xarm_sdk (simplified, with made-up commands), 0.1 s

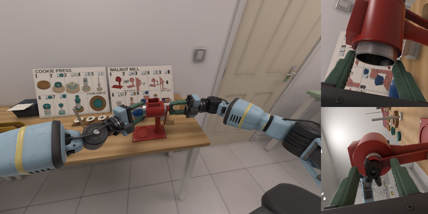R 583 -224 147, 20 98 0, 12 -2 -99, 48. L 608 -83 149, 56 -82 -8, -12 2 -99, 58. Base. Camera 204 -29 433, 78 -28 -55, -34 -94 0
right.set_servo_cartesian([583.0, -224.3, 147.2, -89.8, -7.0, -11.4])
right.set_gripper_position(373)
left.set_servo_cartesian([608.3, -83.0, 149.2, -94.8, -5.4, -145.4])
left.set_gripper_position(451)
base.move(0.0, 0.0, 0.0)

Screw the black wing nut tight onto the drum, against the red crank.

right.set_servo_cartesian([582.7, -225.2, 148.2, -89.6, -33.8, -11.5])
left.set_servo_cartesian([607.3, -86.6, 149.3, -94.6, -5.5, -145.8])
left.set_gripper_position(374)
base.move(0.0, -0.1, 0.0)
